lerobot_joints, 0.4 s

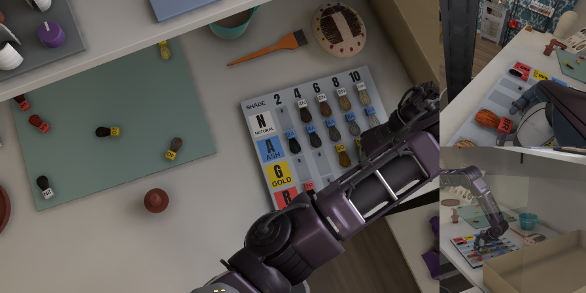R joints 40 114 -118 83 -14 70 44, 9 -479 41, -30 21 -93, 54 84 2, 18, tips 12 18 104, 13 62 105, 6 36 58, -8 35 50, -18 33 46. Torso joints 597. Base. Camera 128 -84 1130, 15 -17 -97, -75 -66 0
{"j1.pos": 40.2, "j2.pos": 114.1, "j3.pos": -118.0, "j4.pos": 83.0, "j5.pos": -13.6, "j6.pos": 70.2, "j7.pos": 43.9, "grip.pos": 23, "thumb_x.pos": 12.0, "thumb_y.pos": 17.9, "thumb_z.pos": 104.5, "index_x.pos": 12.9, "index_y.pos": 61.6, "index_z.pos": 105.0, "middle_x.pos": 5.5, "middle_y.pos": 36.1, "middle_z.pos": 58.1, "ring_x.pos": -8.5, "ring_y.pos": 34.8, "ring_z.pos": 50.4, "little_x.pos": -18.1, "little_y.pos": 32.9, "little_z.pos": 45.5, "t1.pos": 597.5, "forward.pos": 0.0, "left.pos": 0.0, "turn_left.pos": 0.0}

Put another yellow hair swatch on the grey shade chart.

{"j1.pos": 37.5, "j2.pos": 118.8, "j3.pos": -104.9, "j4.pos": 90.7, "j5.pos": -17.4, "j6.pos": 69.2, "j7.pos": 53.7, "grip.pos": 23, "thumb_x.pos": 12.1, "thumb_y.pos": 17.3, "thumb_z.pos": 104.5, "index_x.pos": 13.0, "index_y.pos": 60.7, "index_z.pos": 105.0, "middle_x.pos": 5.5, "middle_y.pos": 36.2, "middle_z.pos": 61.5, "ring_x.pos": -8.4, "ring_y.pos": 34.7, "ring_z.pos": 54.4, "little_x.pos": -18.3, "little_y.pos": 33.9, "little_z.pos": 49.0, "t1.pos": 598.3, "forward.pos": 0.1, "left.pos": -0.1, "turn_left.pos": 0.0}
